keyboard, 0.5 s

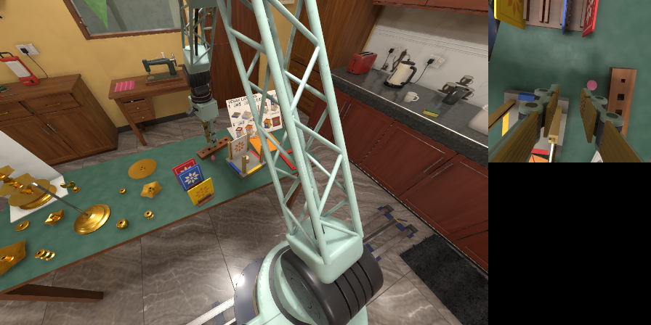R -180 583 678, 1 100 1, -62 0 78, 34. Camera 1585, 0 75 66, 100 0 0

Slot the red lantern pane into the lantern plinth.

> a100 f24 s64
